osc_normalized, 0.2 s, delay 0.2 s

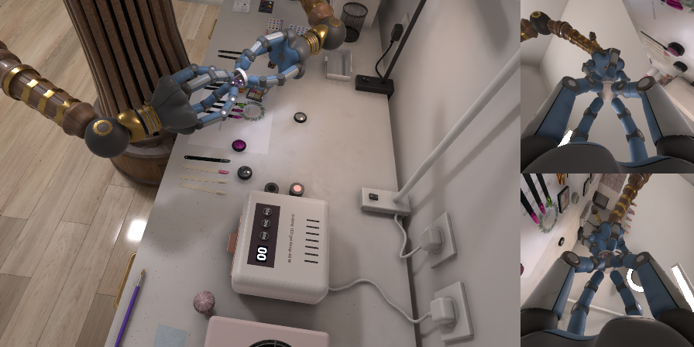R 638 -36 908, 1 100 0, 33 0 94, 21, tips 0 -20 176, 21 -1 177, 0 21 177, -22 0 178. L 638 25 909, 1 -100 0, 10 1 -99, 27, tips 0 23 177, 25 2 177, 1 -23 176, -24 0 177. Camera 1131 -360 1442, -40 38 -84, 61 79 7

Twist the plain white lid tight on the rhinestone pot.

[-0.002, 0.024, -0.005, 0.000, 0.000, 0.000, 0.94, 0.000, 0.009, -0.005, -0.021, 0.000, -0.012, -0.004, -0.021, -0.011, 0.018, -0.001, -0.013, -0.003, -0.025, -0.005, 0.000, 0.000, 0.000, 0.88, 0.000, -0.006, -0.003, -0.008, -0.003, -0.006, 0.002, 0.007, -0.007, 0.000, 0.000, 0.000]
